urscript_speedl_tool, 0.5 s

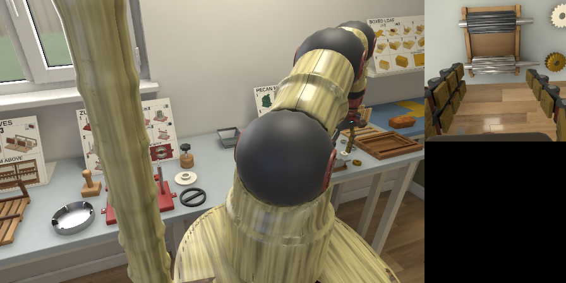R 521 599 971, 0 100 1, 95 0 30, 86. Base. Camera 690, -2 48 88, 100 4 0

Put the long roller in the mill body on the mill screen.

speedl(in_tool([0.000, -0.001, 0.062, -0.01, -0.01, 0.02]), a=5)
rq_move(89)
set_base([0.000, 0.000, 0.000])
